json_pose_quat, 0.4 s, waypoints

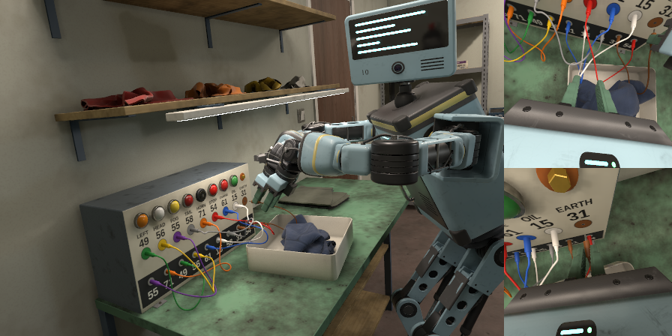R 641 -34 171, 50 -29 -82, -51 -86 -1, 11. L 592 173 211, 48 -29 -83, -52 -86 0, 30. Base. Camera 555 1253 560, 7 -98 -20, -99 -5 -10
{"right": {"position": [0.641, -0.034, 0.171], "rotation": [0.077, 0.918, -0.253, 0.294], "gripper": 0.011}, "left": {"position": [0.592, 0.173, 0.211], "rotation": [0.078, 0.920, -0.256, 0.285], "gripper": 0.030}, "base": [0.000, 0.000, 0.000]}

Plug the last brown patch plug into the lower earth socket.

{"right": {"position": [0.641, -0.035, 0.172], "gripper": 0.000}, "left": {"position": [0.592, 0.174, 0.210], "rotation": [0.078, 0.921, -0.255, 0.285]}}
